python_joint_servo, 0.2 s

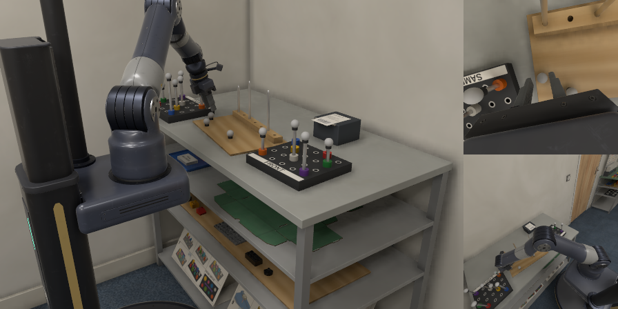R joints -48 59 59 -17 52 57, 521 428 63, 31 -1 -95, 0 -100 0, 35. Torso joints 527. Base. Camera -286 -1011 556, 49 78 -39, 84 -54 -2
arm.servo_j([-0.830, 1.023, 1.026, -0.298, 0.902, 0.995])
arm.gripper.move(0.035)
torso.move(0.527)
base.move(0.000, 0.000, 0.000)

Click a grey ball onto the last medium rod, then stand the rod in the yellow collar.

arm.servo_j([-0.831, 1.041, 1.031, -0.304, 0.880, 1.006])
base.move(0.000, 0.000, -0.001)
